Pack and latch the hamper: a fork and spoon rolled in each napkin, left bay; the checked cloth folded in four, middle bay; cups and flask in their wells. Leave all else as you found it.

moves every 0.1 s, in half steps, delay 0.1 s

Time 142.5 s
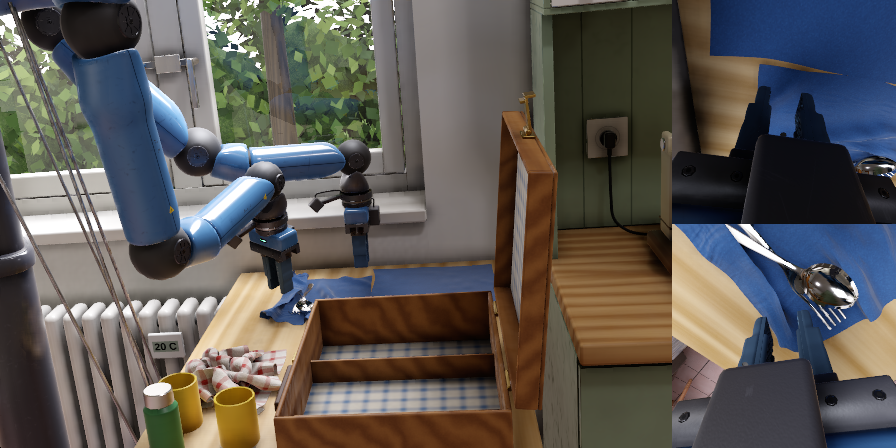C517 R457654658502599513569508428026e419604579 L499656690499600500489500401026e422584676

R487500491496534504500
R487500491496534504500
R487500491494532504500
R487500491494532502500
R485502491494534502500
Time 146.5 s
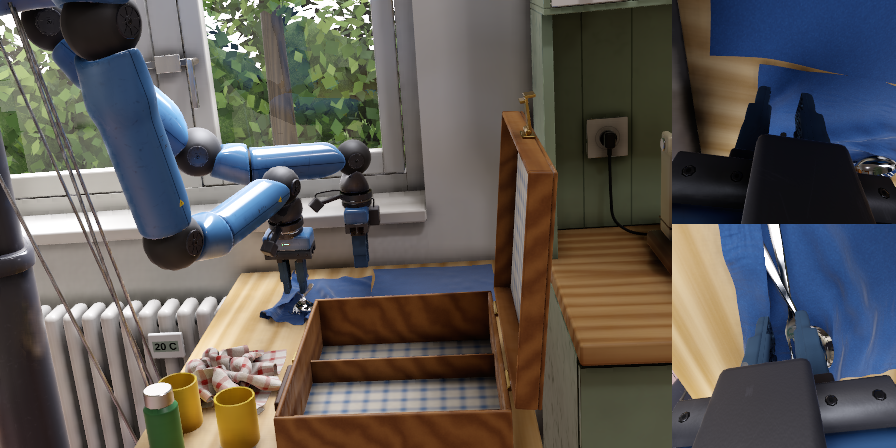C517 R465659665502599516599501486022e424602586 L499656690499600500489500401026e422584676

R506506503502484498500
R502502502500492498500
hold
hold
hold
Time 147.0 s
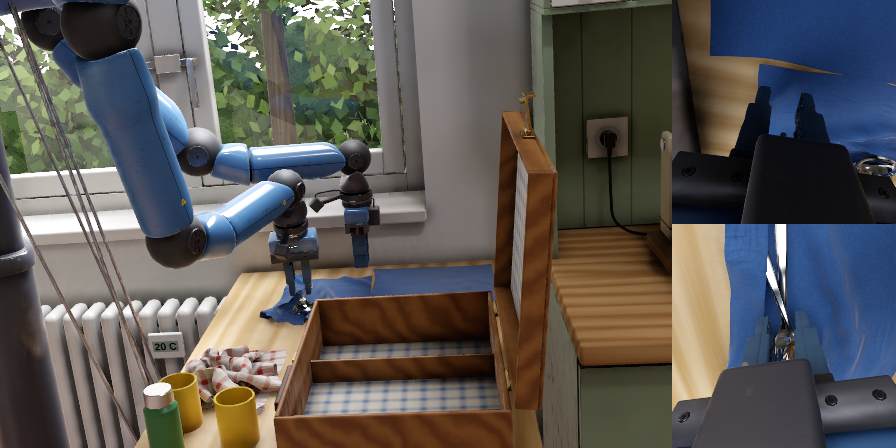C517 R466660666502599517600498500022e424602587 L499656690499600500489500401026e422584676

R500506500
R500512502
R500516506
R500520506
R500518504
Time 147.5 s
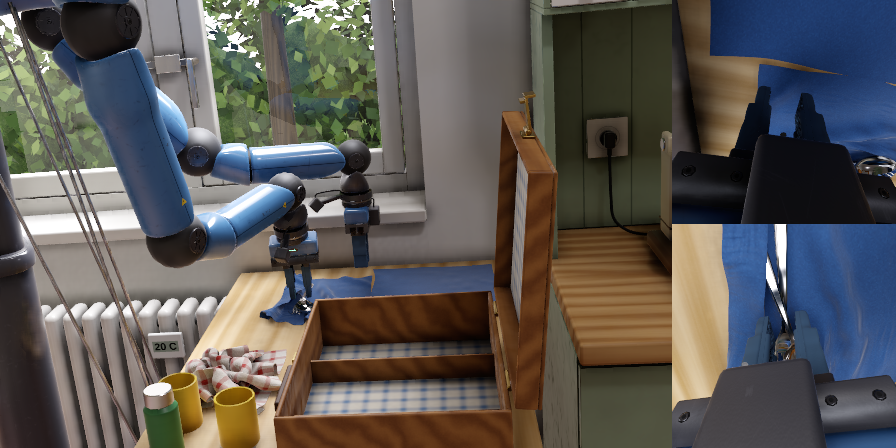C517 R466662666502599517600498500022e425602588 L499656690499600500489500401026e422584676

R500510504502502500500
R500504502
hold
hold
hold
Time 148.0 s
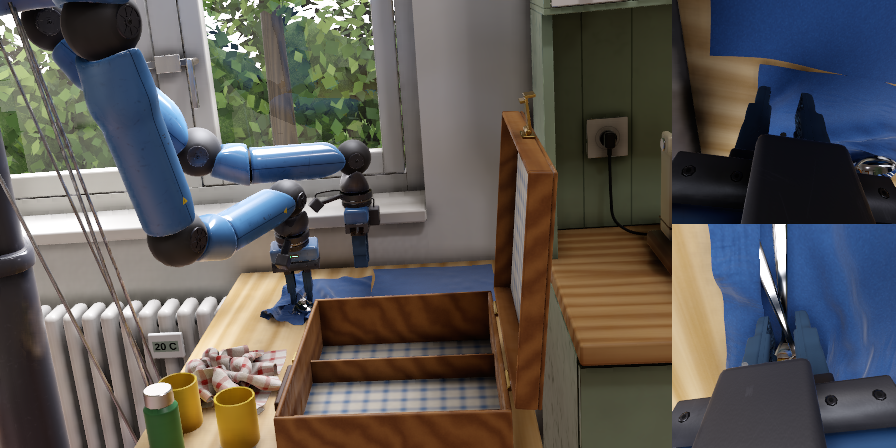C517 R466665667502598518600498499022e425602588 L499656690499600500489500401026e422584676

hold
R500500500500500500495
hold
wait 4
R500498500500500500495
hold
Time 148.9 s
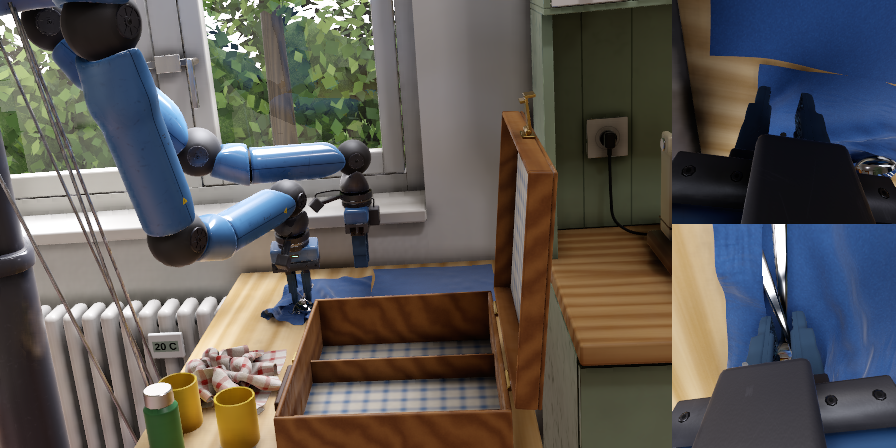C517 R466665667502598518600498499013e425602588 L499656690499600500489500401026e422584676

R500500500500500500497
hold
R500500500500498500497
hold
R500500500500500500500
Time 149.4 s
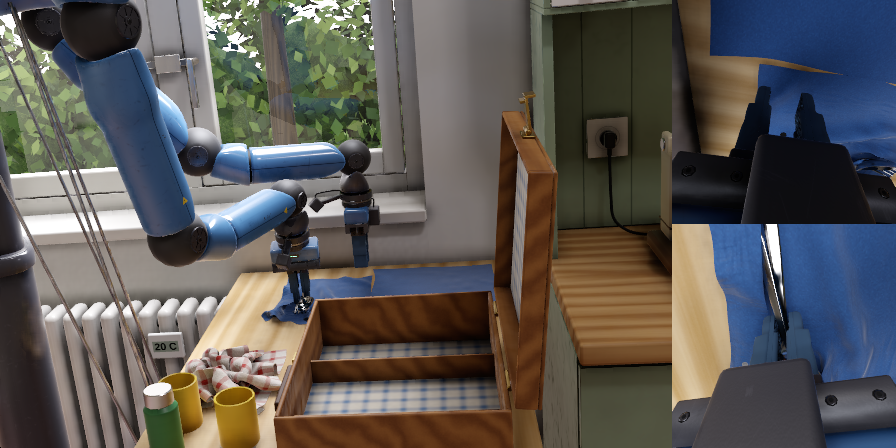C517 R467665667502598518600498500010e425602588 L499656690499600500489500401026e422584676

hold
hold
hold
R498500500500500500510
hold
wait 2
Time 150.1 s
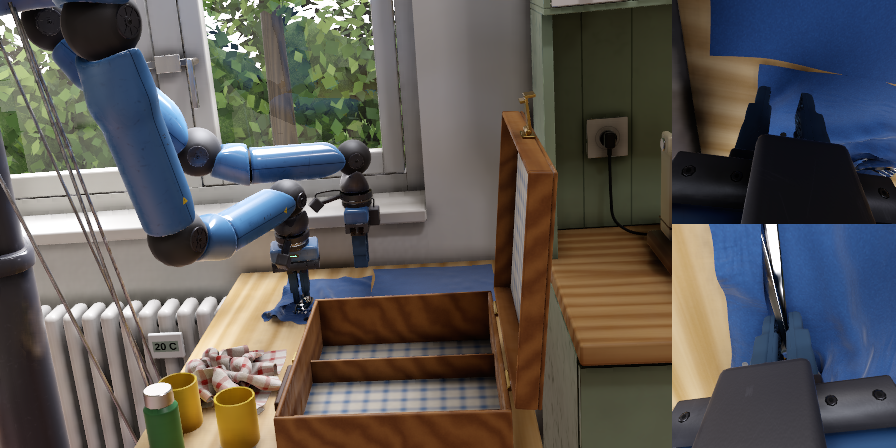C517 R466665667502598517600498500012e425602588 L499656690499600500489500401026e422584676

hold
hold
hold
hold
hold
R500478498498504500500 L490500499500500498508
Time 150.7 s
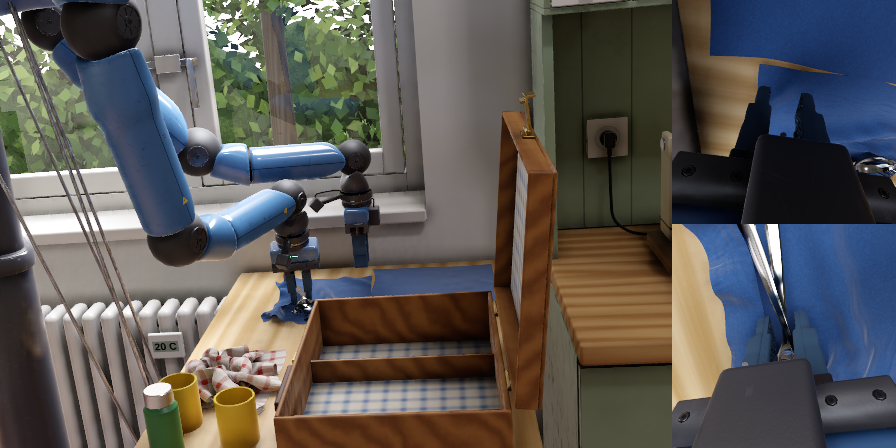C517 R466665667502598517600498500020e425602588 L499656690499600500489500401026e422584676

R500458494498508502500 L480500500
R495456490496518502500 L466500503
R493468487494528504500 L458498505
R489480485495534506500 L458500505
R487490485497536506500 L466500505
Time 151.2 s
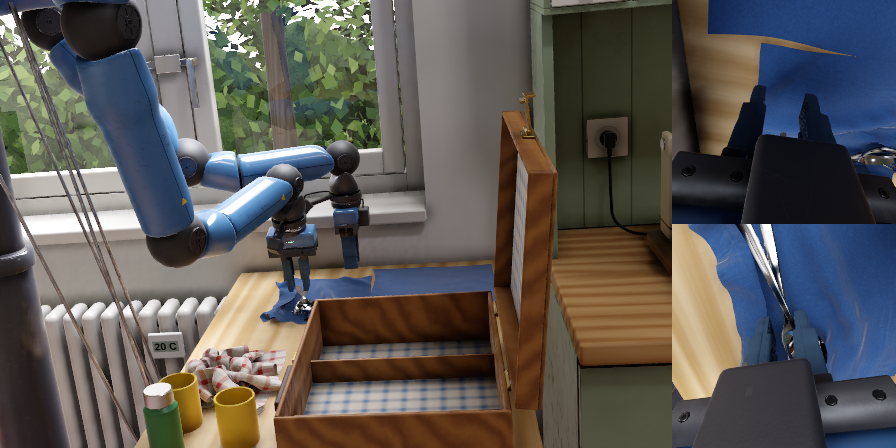C517 R466657665502599515599500486020e424602588 L492656690500600500490500401034e414590675

R485496487496536504500 L472500504
R483498487496534504500 L472498502
R483496487498534504500 L474498502
R483496487498536504500 L476500504
R483498487498536504500 L476500504
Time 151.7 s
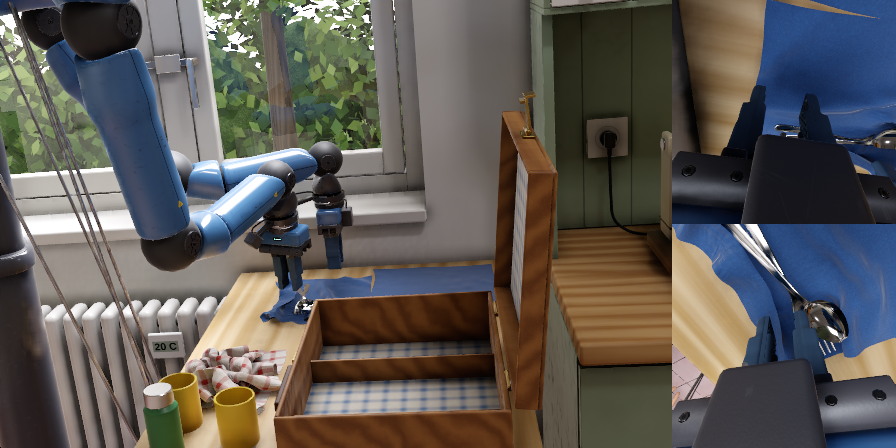C517 R462655662501599511589504454020e422603585 L484656691500600500489500401034e406594674

R483498487498536504500 L476498504
R483500487496536504500 L474500504
R485500489496536504500 L474500504
R485500489496534504500 L472502504
R485500487496534504500 L472502504
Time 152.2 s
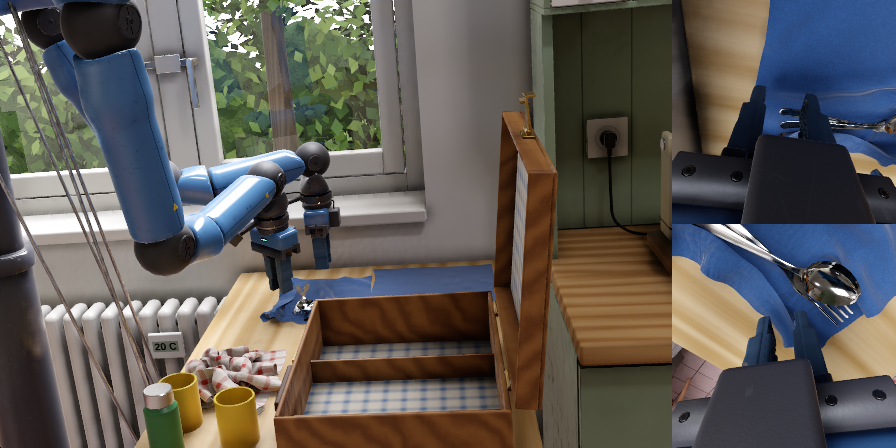C517 R457655658501600508567505426020e420603582 L477656693500600500489500401034e399597674

R485502487496536502500 L472502502
R485502487496536502500 L472502502
R485502487496536502500 L472504502
R487502487496536502500 L472504504
R487502487496534502500 L472506504
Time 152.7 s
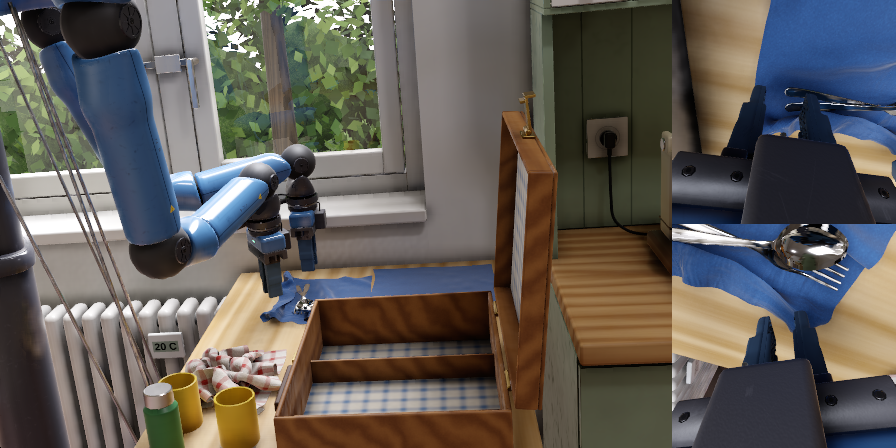C517 R453656655500600505539504408020e419604580 L470657694500600500489500401034e392600673

R485504487496534500500 L472506504
R485504489496536500500 L472506502
R487504489496534502500 L474506502
R489504491498526502500 L480506502
R494502495498518500500 L488504503
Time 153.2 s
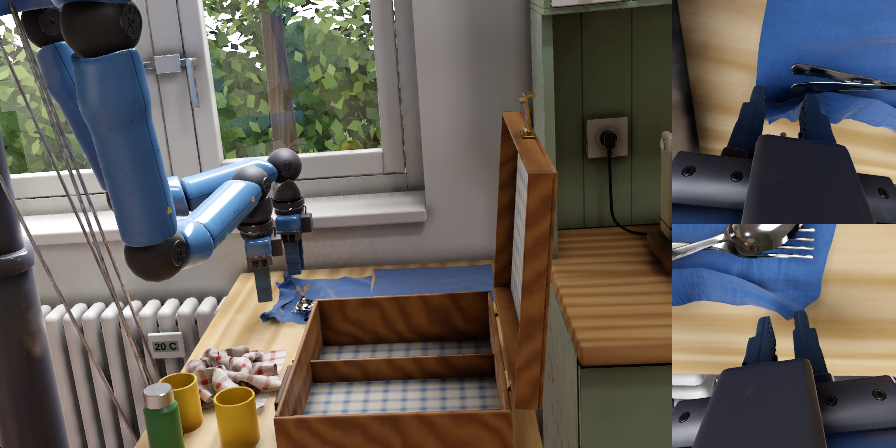C517 R449657652500600501506501400020e417604578 L462659695500600500489500401034e385602672

R498502498 L494502500
R500500500500502500500 L498500500
hold
hold
R498506498500502500510 L492504495500494500514
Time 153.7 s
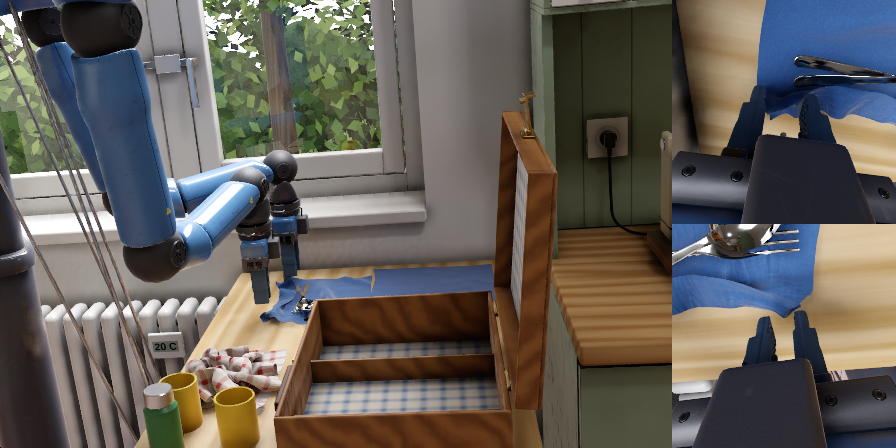C517 R448657651500600500498500400020e417604578 L461659695500600500489500401034e384602671

R496512496500506500500 L481510490500484500500
R494518497500508500500 L471518484500476500500
R494520497500510500500 L466522483500472500500
R494518497500508500500 L473518484500476500500
R496512496500504500500 L481512490500482500500
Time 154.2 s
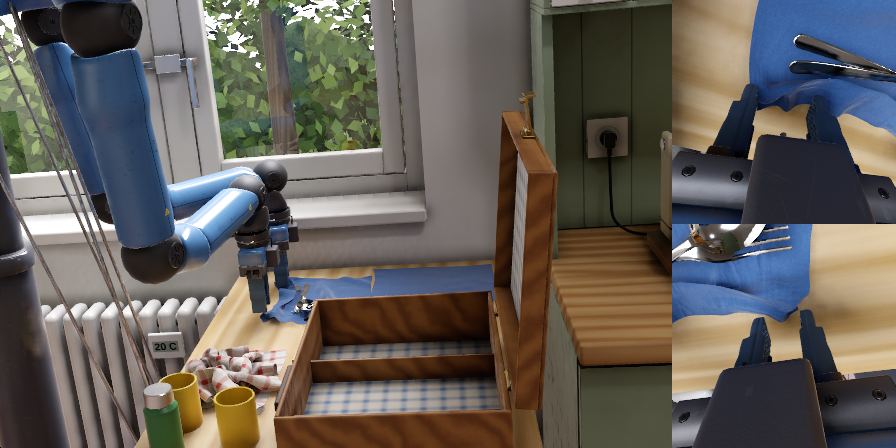C517 R447661650500600500491500400030e417604576 L454663692500600500508500400048e378603669

R498506498500502500500 L490504495
L498500498
hold
hold
R504500506500504500518 L500500500
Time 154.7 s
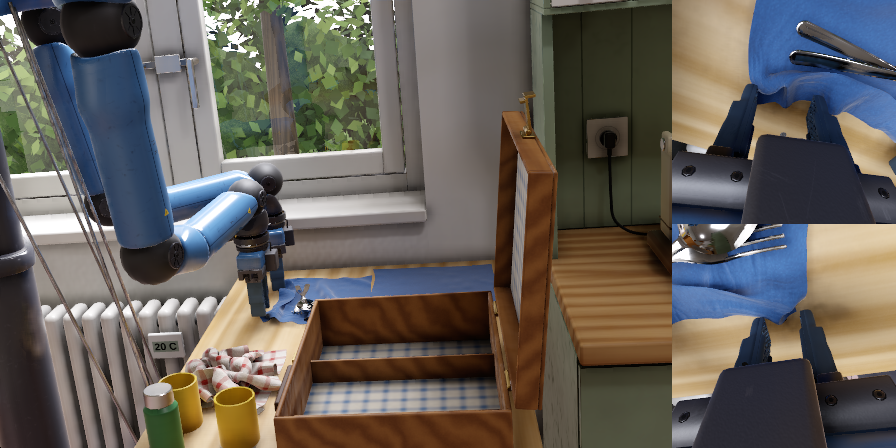C517 R447663650500600500490500401030e416604576 L452664691500600500514500401048e375604669

R507500513500510500500 L500502500500502500500
R510506519500514500500 L500504500500506502500
R510512519502514500500 L500506502500508502500
R507514511500510500500 L500506502
R504512504500504500500 L500504500500502500500
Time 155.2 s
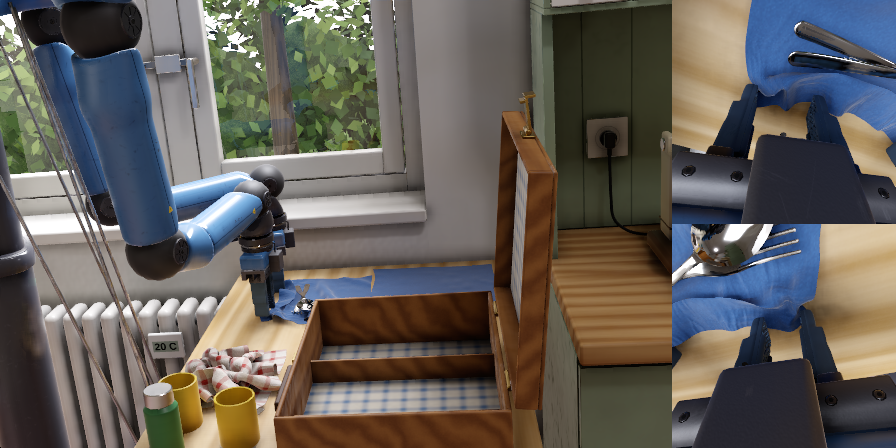C517 R449664654500600500480500402030e418604579 L452665691499600500510500400048e376604669

R500506500 L498502500
hold
hold
R500500500
hold
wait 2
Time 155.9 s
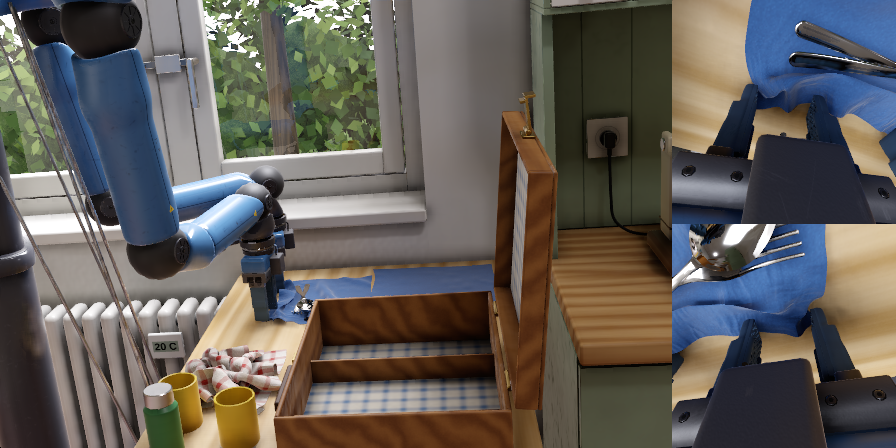C517 R449666654500600500479500402048e418604580 L452666691499600500509500400048e376604669

R500500500 L500500498
R500502500 L500504500
L500506500
R500502500 L500506500
R500502500 L500508500
R500502500 L500506500
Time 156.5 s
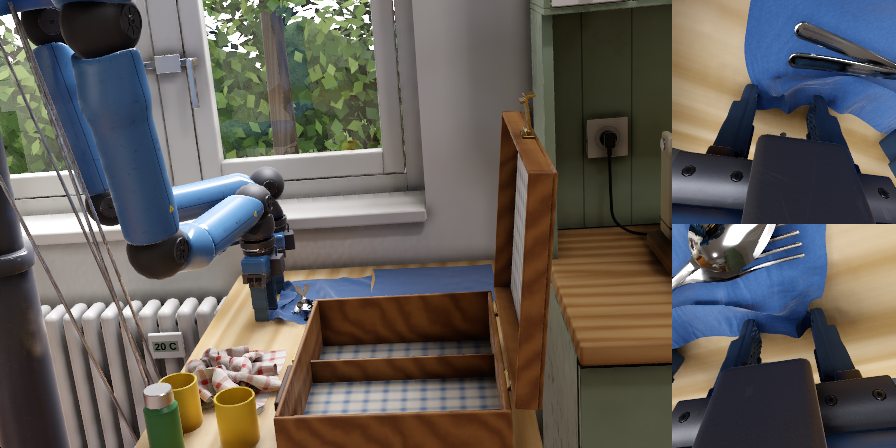C517 R449666654500600500479500402048e418604580 L452666691499600500509500400048e376604669

hold
R502504500
hold
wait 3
R500504500500500500497 L500506500498500500497
hold
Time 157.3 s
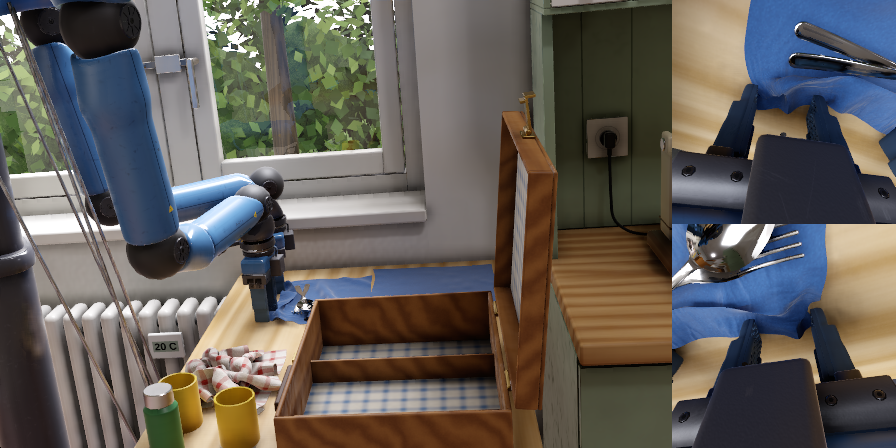C517 R449667654500600500479500402048e418604580 L452666691500600500509500400048e376604669

hold
R502504500500500500497 L500506500500502500496
L500506500500502500508
R500504502500500500497 L500506500498500500497
hold
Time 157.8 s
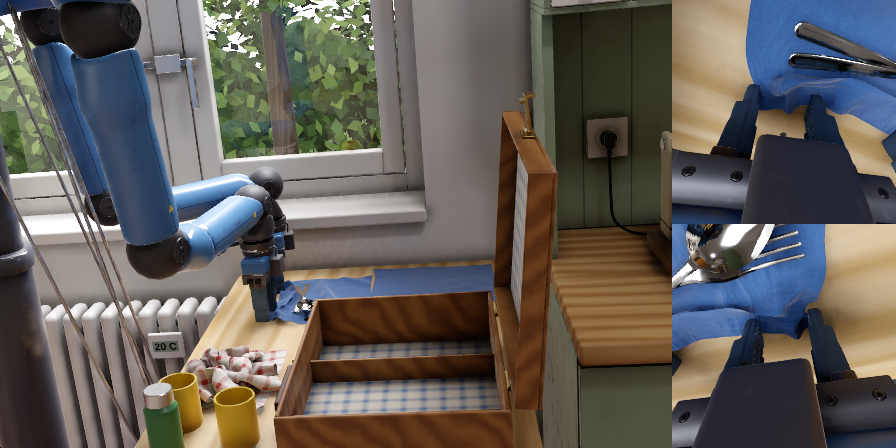C517 R449667654500600500479500402041e418604580 L452667691500600501508501400044e376604669

R500504500502500502497
hold
R500504500500500500497
L500506498498500502497
R502506502500500500497
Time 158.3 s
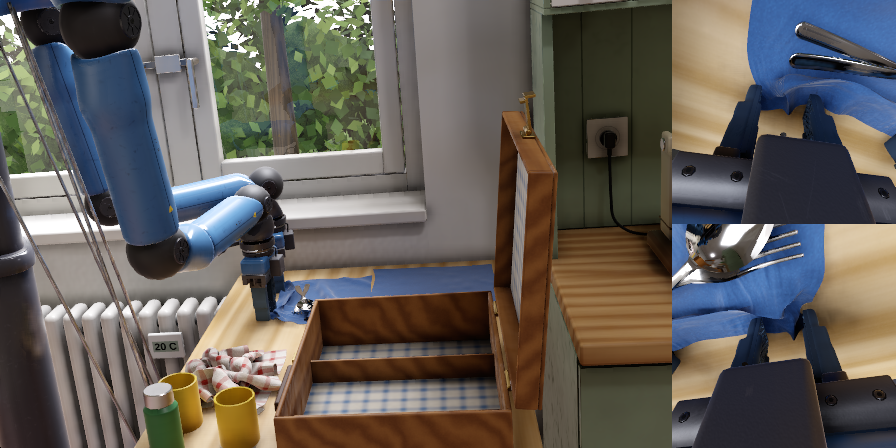C517 R449667654500600500479500402035e418604580 L452667691500600500509500400039e376604669

L500506498500500500497
R500504500500500502497
L500508500498500500497
R500506500502500500497
L500506500498500502497
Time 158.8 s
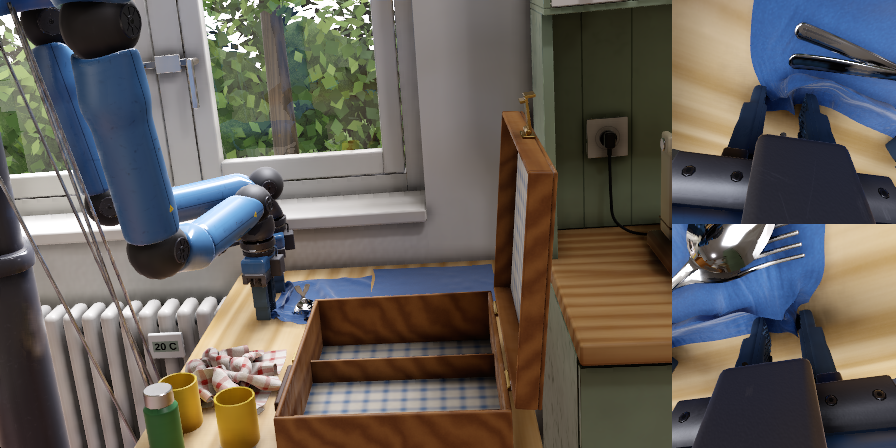C517 R449667654500600500479500402027e418604580 L452667691500600500509500400033e376604669

R500506500500500500497
L500506498498500500497
R500504502500500502497
L498508498498500500497
R500506500500500500497
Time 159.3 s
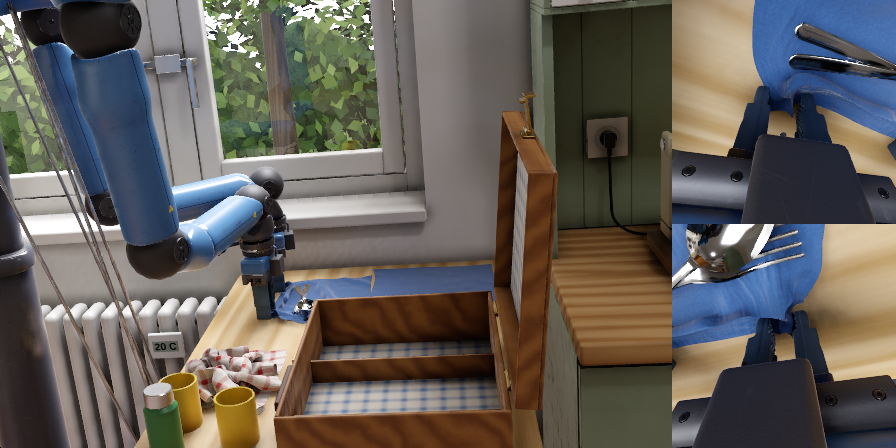C517 R449667654500600500479500402021e418604580 L453667691500600500509500400025e376604669

L498506498500500502497
R500504500500498502497
L500506500498502500497
R502506500500500500497 L500508500
L500508500498500502497
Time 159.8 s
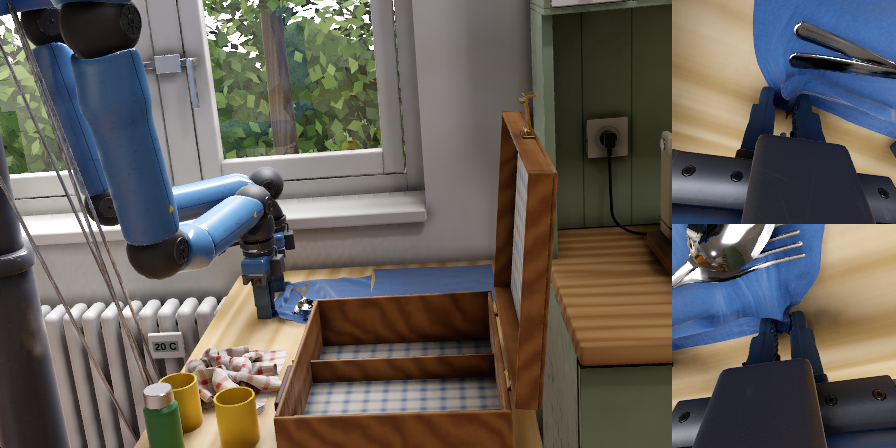C517 R449667654500600500479500402013e418604580 L452667691500600500508500400020e376604669

R500504500500500500497 L500506500
L500506500500500500497
R500506500500500502497 L500506500500500500500
R500506500 L500506498498500500497
hold
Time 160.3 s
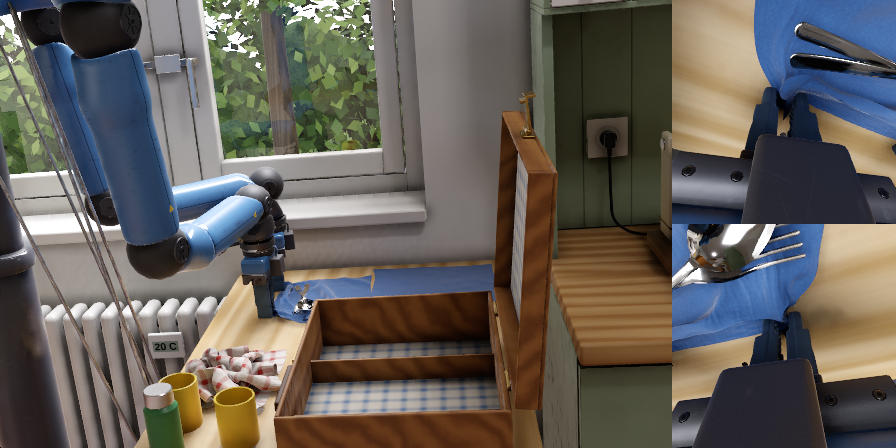C517 R449667654500600500479500402010e418604580 L452666691500600500509500400014e376604669

R500506500500500500500 L498506500500500502497
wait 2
L500508500
L500506500
L500506500498500500500
hold
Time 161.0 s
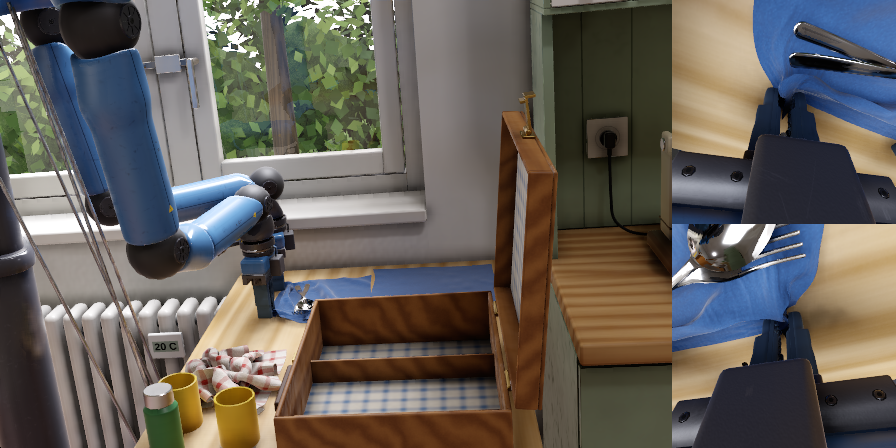C517 R449667654501600500479500402010e418604580 L452666691500600501508501400012e376604669

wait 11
L500508498
hold
R500506502 L500506500
hold
hold
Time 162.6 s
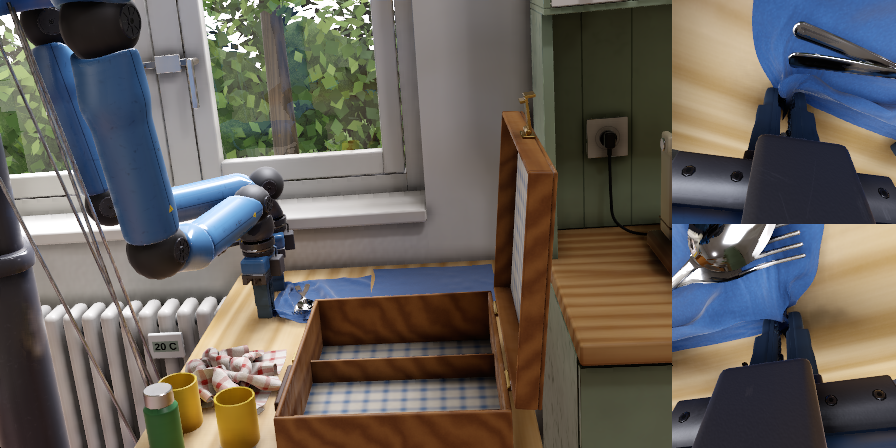C517 R449667654501600500479500402010e418604580 L452666691500600500508500400012e376604669

hold
hold
L500508498
hold
hold
L500506500
hold
hold
L500508498
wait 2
L498506500
hold
L500508498500500500497
L500508498500500500508
hold
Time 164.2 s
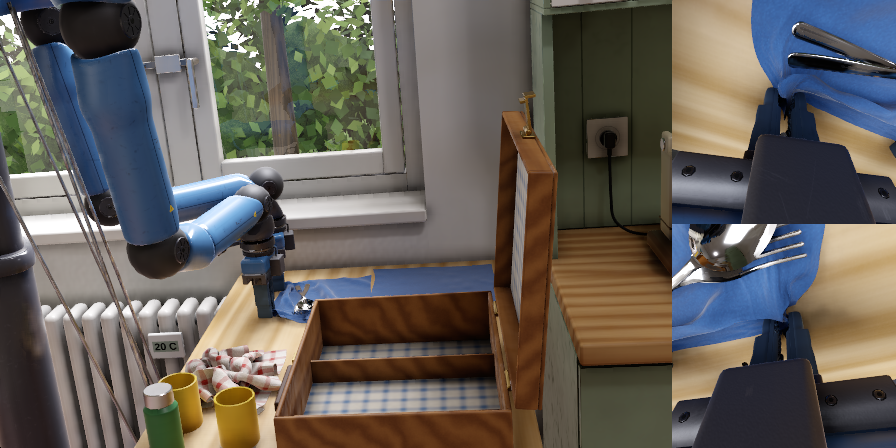C517 R449667654500600500479500402010e418604581 L453666690500600501508501400012e376604669

L498508500498500502500
hold
L500508500498500502508
hold
hold
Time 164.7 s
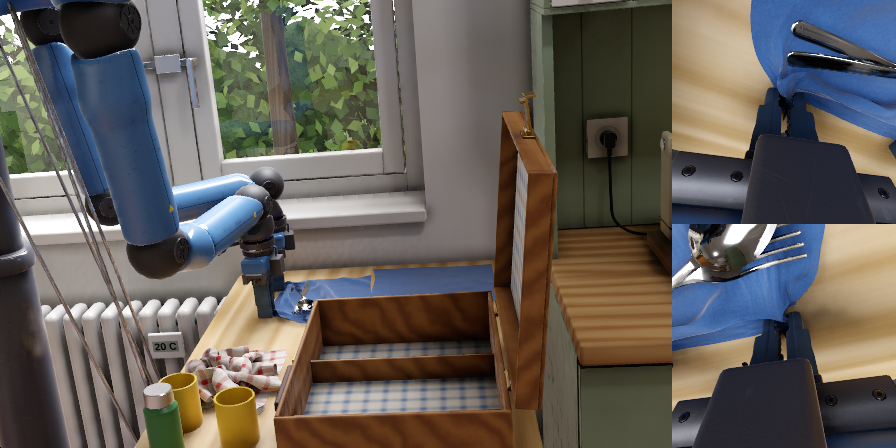C517 R449667654501600500479500402010e418604581 L453666690500600500508500400011e376604669

hold
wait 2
R500504502500500502495 L498508500500500500490
R500504502500500502495
R500504500500500500495 L498508500
R500504500
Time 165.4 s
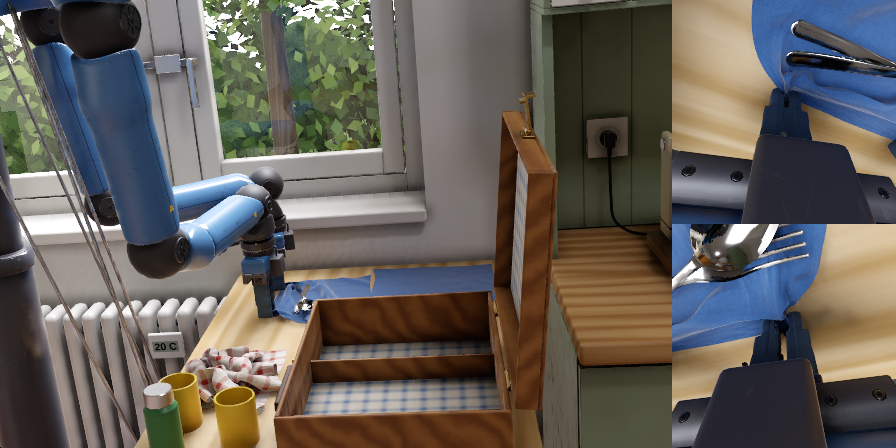C517 R449667654500600500479500402010e418604581 L453666690500600500508500400002e376604669

R500504500 L498506498
hold
hold
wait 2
R500494500500498502500 L498498500
R500484498500496502500 L498488500498504502500
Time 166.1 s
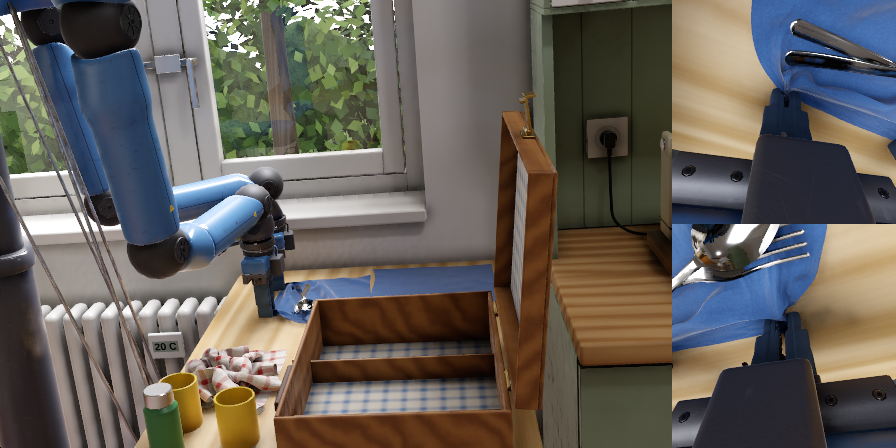C517 R449667655501600500479500402008e418604581 L452666690500600500508500400002e376604669

R504472498498494500500 L502474502500508500500
R508464497498494500500 L504464502500510500500
R516464497500494500500 L508466499500510500500
R524470496500494500500 L518472499500510500500
R534478497498494500500 L526480498500510500500
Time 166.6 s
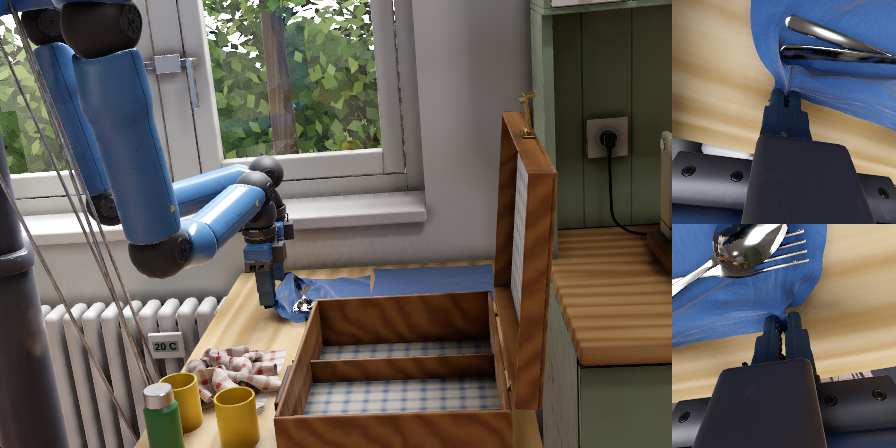C517 R451659654500600500484500401008e419604581 L453660690500600500501500400002e376604669

R540486497498496500500 L530486498500510500500
R540492497500496500500 L532492497500510500500
R538496497500496500500 L534496497500510500500
R530496498500496500500 L528496496500508500500
R520498498 L518498497
